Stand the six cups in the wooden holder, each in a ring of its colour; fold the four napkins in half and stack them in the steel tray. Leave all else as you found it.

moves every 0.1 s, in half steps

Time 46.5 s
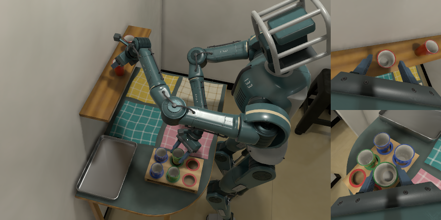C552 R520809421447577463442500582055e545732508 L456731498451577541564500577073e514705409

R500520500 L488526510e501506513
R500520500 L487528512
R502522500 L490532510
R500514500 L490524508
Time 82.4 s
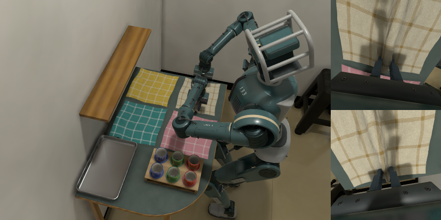C552 R564828558499600501403499525020e620743599 L554829510501600501597500474021e528771439

hold
hold
hold
R500506502500500500493 L498506500500500500493
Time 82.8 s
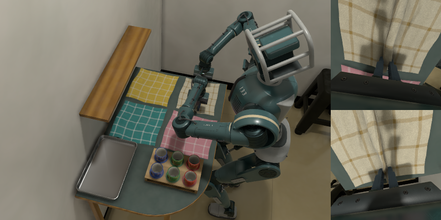C552 R564828558499600501403499526009e620743599 L554829510500600501597500474011e528771439

R500506502500500500493 L498506500500500500493
L498506500500500500495
L498506500500500500495
L500506500498500500495
hold
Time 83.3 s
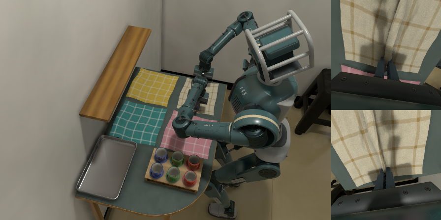C552 R564828558499600501403499526003e620743599 L554829510500600500597500474009e528771439

L500506500500500500500
hold
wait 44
R500504502 L498502500
R500500502 L498500500
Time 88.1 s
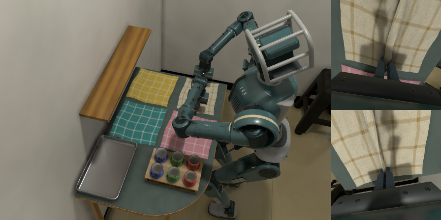C552 R564828558499600501403499526003e620743599 L554829510500600500597500474009e528771439

R500492502500500500495 L500492500
R500484500 L500482500
R500476500 L500476500
R500472500 L498472502
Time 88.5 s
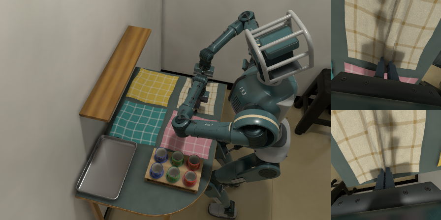C552 R564824558499600501403499526002e622743599 L554825510501600500597500474009e527769439

R500470500 L498468502
R498466500 L500466500
R498462500 L500464500
R498462500 L500460500
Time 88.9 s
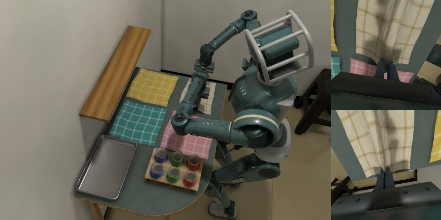C552 R564816558499600501403499526002e624742599 L553817510500600500597500474009e526766439

R498462502 L500460500
R500460502498500498500 L500460502
R500460500 L498460502
R498462500 L498462500
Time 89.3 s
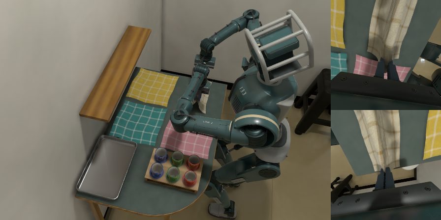C552 R564808558500600500403500526002e626740599 L553808510500600500597500474009e525762440

R498464500 L498462500
R498464502 L500464500
R498468502 L500468500498498500500
R498472502 L498472502
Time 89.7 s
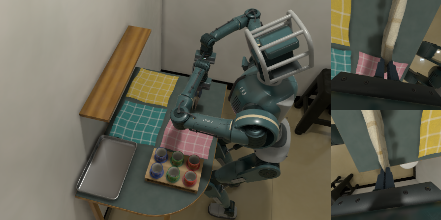C552 R563800559500600500403500526002e626739599 L553801510501600500597499475009e525758441

R498476500 L498476502500500500500e496476501
R496480499 L498480500e494470499
R492484498 L492484498e493472494
R486486497500500502500 L484486497502500502500e492474490
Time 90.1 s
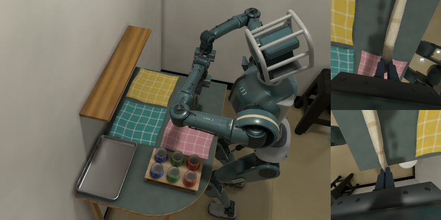C552 R562796558500600500403500526002e626738599 L552796510500600500597500475009e524752441

R477488493501500504500 L475486493501500504500
R468488489503500505500e469482500 L468486487501500504500
R458488487503500507500e458478495 L458488485501500506500
R450488483500500508500 L450488483502500509500
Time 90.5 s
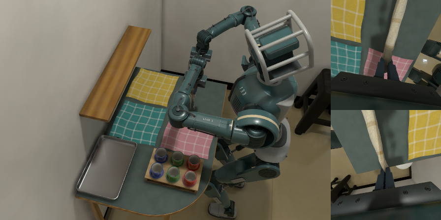C552 R554793556496600501403496526002e619735599 L544794507496600501597504475009e522749437

R445488480502500509500 L447488481502500509500
R441488479502500509500 L441488478502500509500
R437488479502500509500 L435488476502500509500
R435490478502500511500 L434488476502500511500
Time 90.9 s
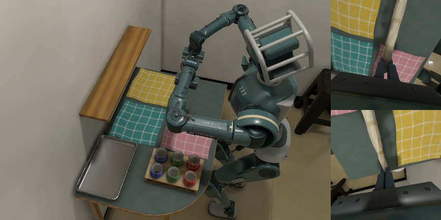C552 R541790551490599503404489525002e607731596 L531791503489599503596511475009e519747429

R434490476504500511500 L434490476502500511500
R435490476504500511500 L435492476502500511500
R437492479502500511500e451484480 L437492477502498511500
R439494479502500511500 L441492478502500509500
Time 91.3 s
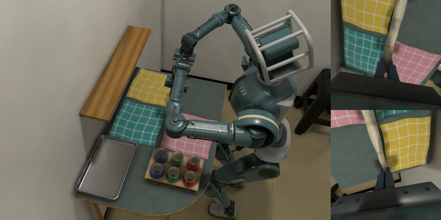C552 R527788546482598504405481525002e596728592 L517789497482598504595519475009e518745421

R443492480502500509500 L445492480502500509500
R451494482502500509500 L449494481502500509500
R458496485503500507500 L457494483503500507500
R466496489503500507500 L466496487501500504500
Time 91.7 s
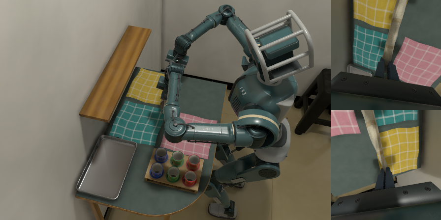C552 R517787541477597506406476525002e587727588 L506788493477597506594524475009e517744415

R475496493 L475496491501500504500
R485498495 L485498495
R492498498500500502500 L493498496500500502500
hold
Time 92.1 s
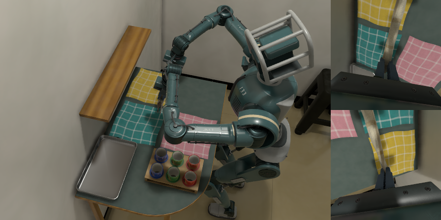C552 R514786540475597506407474525002e584727586 L503787492475597507593526475009e517744414

hold
hold
hold
hold
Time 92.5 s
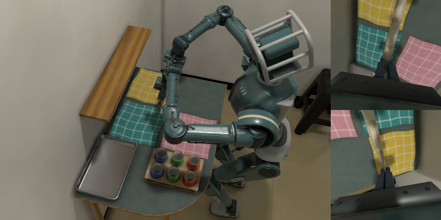C552 R514786540475597506407474525002e584727586 L503787492475597507593526475009e517744414

hold
hold
hold
hold
B500502500
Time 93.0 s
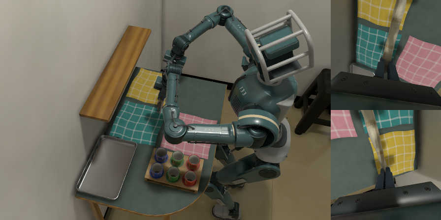C552 R514786540475597506407474525002e584727586 L503787492475597507593526475009e517744414

B500506500
B500511500
R500500498 B500515500
B499520500
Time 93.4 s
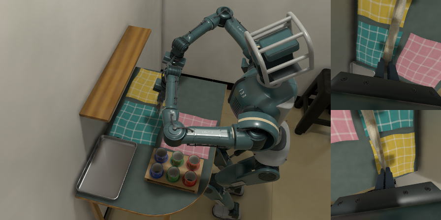C552 R513787536475597506407474525002e583727582 L502787488475597506593526475009e516744410

B499525500
B500529500
B500531500
B499533500
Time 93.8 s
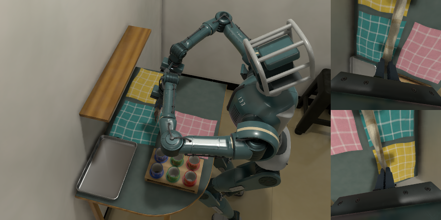C552 R510787525475597506407474525002e580727570 L499787476475597506593526475009e513744398

B499535500
B499536500
B500536500
B500536500
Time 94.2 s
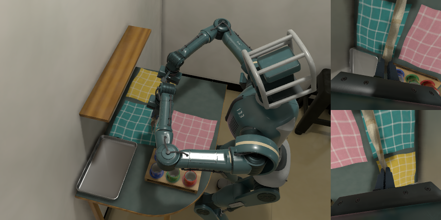C552 R506787509475597506407474525002e576727555 L496787461475597507593526475009e509744383

B499535500
B499532500
B499529500
B500527500
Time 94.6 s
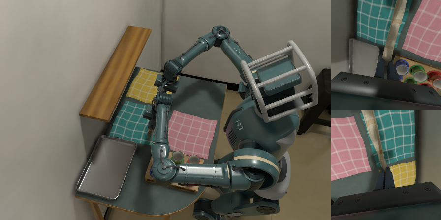C552 R502786495475597506407474525002e573727541 L492787447475597507593526475009e506744369

B500523500
B500519501
B500514501
B500509500
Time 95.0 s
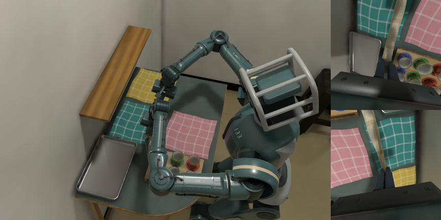C552 R500786487475597506407474525002e570727532 L490787438475597507593526476009e503744360

hold
hold
hold
hold
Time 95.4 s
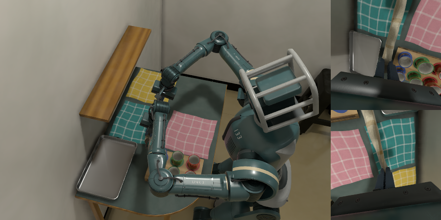C552 R500787486475597506407474525002e570727532 L490787438475597506593526475009e503744359

hold
R497500493500500502500 L497500493500500502500
R493502486501500504500 L493502486501500504500
R485502474503500507500 L485502474503500507500
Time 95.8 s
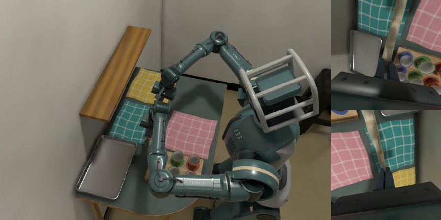C552 R499787485473596506407473525002e569727531 L489787437474596507593527476009e503744358

R479502465502500509500 L479502465502500509500
R473504455504500511500 L473504455502500511500
R470506449503500513500 L470506449503500513500
R465504442503500515500 L465506442503500515500
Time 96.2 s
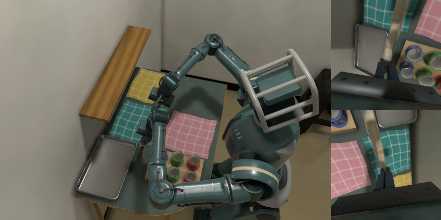C552 R494788475466594509409465524002e562727526 L483788427466594509591535476009e504745347

R462504437505500517500e452496455 L460504436505500515500
R458506436507500518500e451496451 L458506436505500517500
R456506436505500517500e453500449 L456508436505500517500
R456506438504500519500e456502448 L456506438504500519500
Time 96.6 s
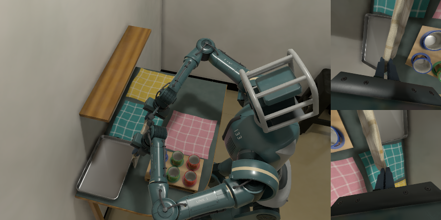C552 R485789461455588512415453523002e552726515 L474790413454588512585547477009e507747332

R457506440504500519500e459502444 L455506440504500519500
R457506444505498517500 L457506444505498517500
R457506450505498517500 L459508451505498517500
R461506461505500517500 L461506461505500515500
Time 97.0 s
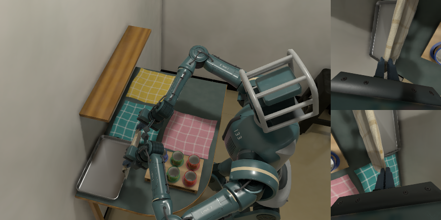C552 R477790450445582514421443521002e544728504 L466791402444582514579558480009e513749319

R465506470505500515500 L463506470503500513500
R464506478503500513500 L462508478503500513500
R462508484503500513500 L462510484503500513500
R459510489503500513500 L460510487503500513500
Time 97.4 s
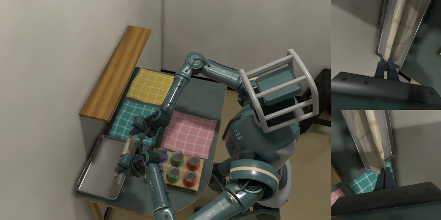C552 R467792443435574517428433519002e540731496 L457793396435574517572567481009e516751315

R455512491503500513500 L455510489503500513500e503502496
R453512492503500513500 L453510490503500513500
R452512494503500513500 L452510494503500513500
R453510498504500511500 L454512496502500511500
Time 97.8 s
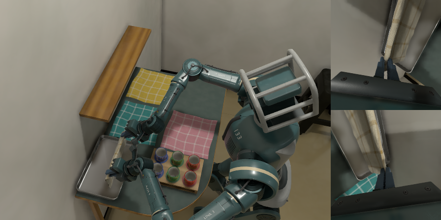C552 R457794441428567519435426517002e537735490 L447795394428567519565574483009e516752314

R455510501502498511500 L453510498502500511500
R458508504502498509500e492510478 L456508503502500509500
R460508506503500507500 L460506506503500507500
R461504508501500506500 L464506507501500506500
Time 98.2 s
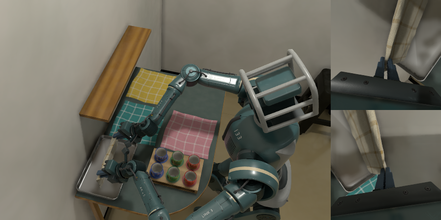C552 R448796442424562520440422515002e535738485 L437797394424562520560578484009e515755317

R463506509501500506500 L463504509501500504500
R463506511 L463504511501500504500
R463506511501500504500 L461504510501500504500
R463502511501500504500 L463506509
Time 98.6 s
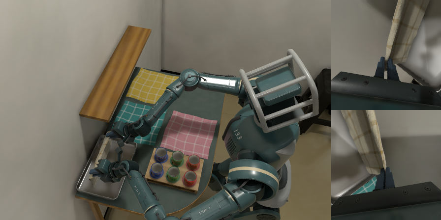C552 R439798444422559520442420515002e534742482 L429798396422559520557581485009e512756322

R465504511 L465504509502500502500
R470502508502500502500 L470502508
R474502507 L474502505502498502500
R483502505500500502500 L481502504
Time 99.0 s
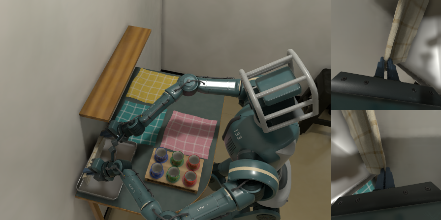C552 R432798445421558521444419514002e534745477 L422799398421558521556582486009e510757327

R489502504500500502500 L489502504500500502500
R493500503 L496500501
hold
hold
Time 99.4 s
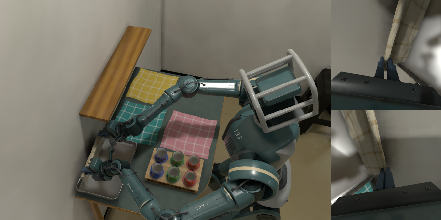C552 R431799446421557521444418515002e534746476 L420799398421557521555582486009e510757328

hold
hold
hold
hold
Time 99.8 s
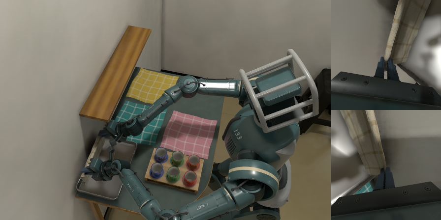C552 R431799446421557520444418515002e534746476 L420799398421557521555582486009e510757328

hold
hold
hold
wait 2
R502502500 L500502498
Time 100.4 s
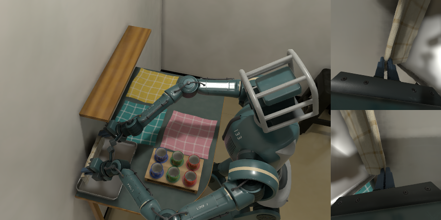C552 R431799446421557520444418515002e534746476 L420799398421557521555582486009e510757328

R504506499 L504506499500500498500
R509510498500500498500 L509510498498500498500
R511512498499500496500 L511514496498500498500
R513514497499500496500 L513514497499500496500
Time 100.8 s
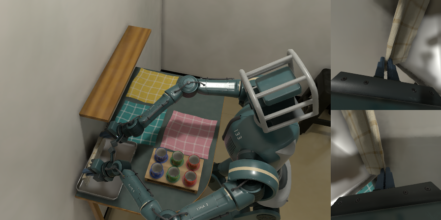C552 R432800445422559520443419515002e534747477 L422801398421558521556581485009e510758327

R515516497499500496500 L513514497499500496500
R515516497499500496500e500494502 L513514497499500496500
R515514497499500494500e500496502 L513516495499500494500
R515514495497500493500e499502504 L516516493498500491500
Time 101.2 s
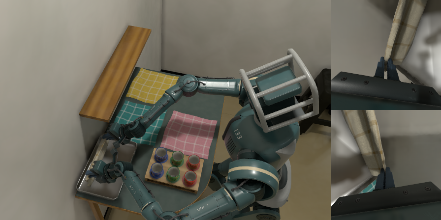C552 R436803445424562520440421515002e534746478 L425804397424561520560579485009e511758326

R517518495498500491500 L517518495498500491500
R517516495498500491500 L517514495498500491500
R519516496498500491500 L520516494496500491500e501490494
R519518496498502489500 L520518494496500489500
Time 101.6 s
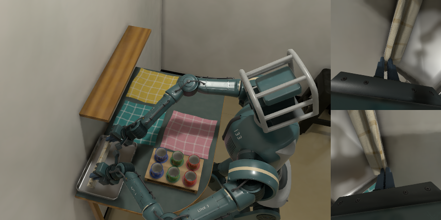C552 R440807443428567518435426517002e534747479 L429808396428567519565574483009e511758325

R519518496498502489500 L519518496498500489500
R520518494496500489500 L517518495498500489500
R519518496496500489500 L520518494498500489500
R519518496498500491500 L520518494496500491500
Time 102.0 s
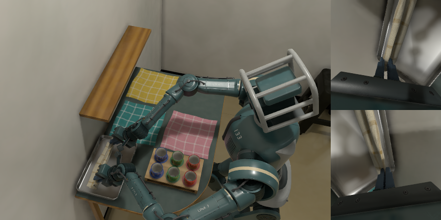C552 R444811442434573517429432519002e534748480 L433812395434573518570569482009e512757324

R519518496498500491500 L520518494496500491500
R519518496498500489500 L519520496498500489500
R522520494498500489500 L520520494498500489500
R522522492496500489500 L522522494496500489500
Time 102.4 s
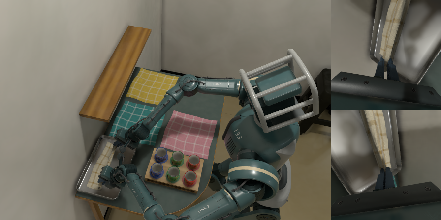C552 R448815441439578516425437519002e534749481 L438816394439578516575563480009e512758324

R522522494496500489500 L522522494496500489500
R521520496498500489500 L522520494498500489500
R522518494498500489500 L520518494498500489500
R520518494498500489500 L517518495498500491500
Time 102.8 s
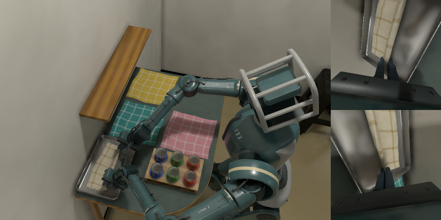C552 R453820440446583514420444521002e535751481 L442821393446583515580556479009e513758323

R517518495498500491500 L517518495498500491500
R513514497497500493500 L515516495498500491500
R511510496497500493500 L511512496497500493500
R509508498 L509508498
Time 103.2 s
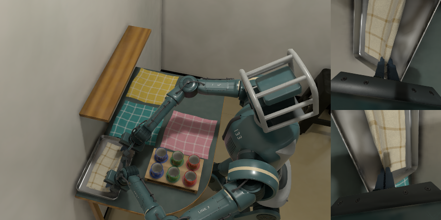C552 R456823439451586513417449522002e535752482 L446824392451586513583551478009e513759323

R506506499500500498500 L504504499498500498500
R504502501500500498500 L502502498
hold
hold
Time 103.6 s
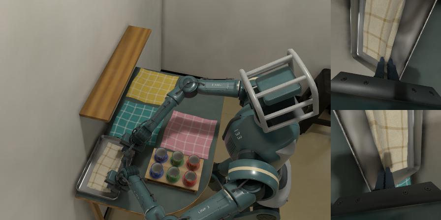C552 R457824439452587513416450521002e535752482 L446825392452587513584550478009e513759323

hold
R498500500500500500528 L500500500500500500521
hold
hold
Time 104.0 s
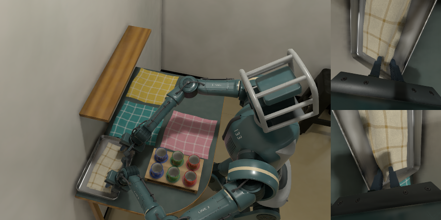C552 R457824439452587513416450522022e535752481 L446825391452587513584550478028e513759323

hold
hold
hold
R502498500 L500498500
R504494501e498490502 L502494500
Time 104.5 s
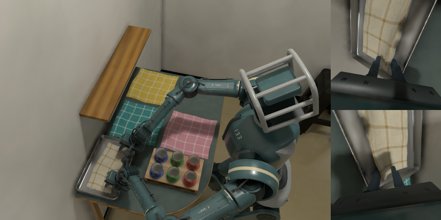C552 R457824439452587513416450521030e535752482 L446825391452587513584550478030e513759323

R506488499e501484506 L506488499
R509482498 L509482496
R513478497 L513476497
R515474495 L515474497
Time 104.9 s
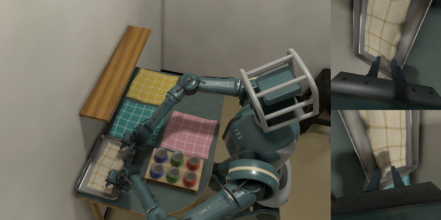C552 R459820439452587513416450521030e535749483 L448821391452587513584550478030e513757321

R515472495 L515472497
R515472497 L515472495
R519470498498500498503 L521470496500500498503
R525470499499500496500 L525470499499500496500
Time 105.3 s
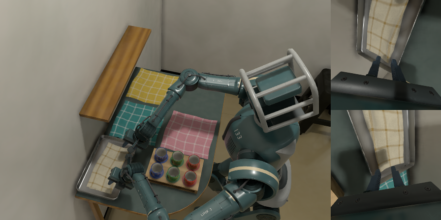C552 R463814438452587512416451522032e536745487 L452815390452587513584549478033e515755318

R530466504498500491500 L530466504498500491500
R535462507497500487500 L537462510497500487500
R540462513495502483503e511468527 L542462513495500485503
R544462513496502481500 L544462515496500481500e489474514
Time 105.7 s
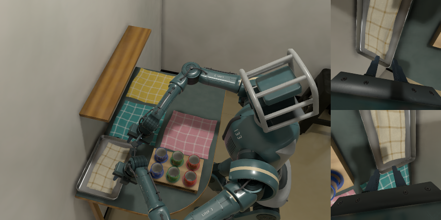C552 R470806439460591510412459523036e537739492 L460807392460591510588542477036e514751318

R544464515496500481500 L543462517496500481500
R540466514495500483500 L540466514495500483500
R532474513495500485504 L532476513495500485504
R521482508496500489500 L521482508496500489500
